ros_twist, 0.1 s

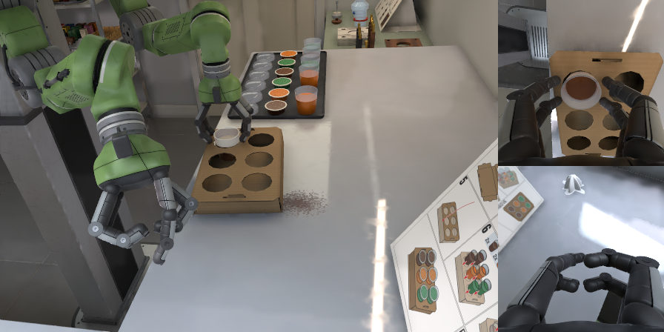R 411 -529 180, 35 -61 -71, -87 -50 0, 0, tips 0 0 147, 18 11 108, -18 11 108, -18 -11 108. L 375 -41 63, 0 0 -100, 100 9 0, 61, tips 19 39 146, 18 -38 146, -18 -39 146, -18 39 146. Base. Camera 618 -856 545, -20 80 -56, 98 17 -9

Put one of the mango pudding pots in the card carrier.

right_twist: {linear: {x: 0.000, y: 0.000, z: 0.000}, angular: {x: 0.00, y: 0.00, z: 0.00}}
right_gripper: {position: 0.000}
right_thumb: {thumb_x: 0.000, thumb_y: 0.000, thumb_z: 0.000}
right_index: {index_x: 0.000, index_y: 0.000, index_z: 0.000}
right_middle: {middle_x: 0.000, middle_y: 0.000, middle_z: 0.000}
right_ring: {ring_x: 0.000, ring_y: 0.000, ring_z: 0.000}
left_twist: {linear: {x: -0.003, y: 0.002, z: 0.042}, angular: {x: 0.00, y: 0.00, z: 0.00}}
left_gripper: {position: 0.061}
left_thumb: {thumb_x: 0.000, thumb_y: 0.000, thumb_z: 0.000}
left_index: {index_x: 0.000, index_y: 0.000, index_z: 0.000}
left_middle: {middle_x: 0.000, middle_y: 0.000, middle_z: 0.000}
left_ring: {ring_x: 0.000, ring_y: 0.000, ring_z: 0.000}
cmd_vel: {linear: {x: 0.000, y: 0.000}, angular: {z: 0.00}}
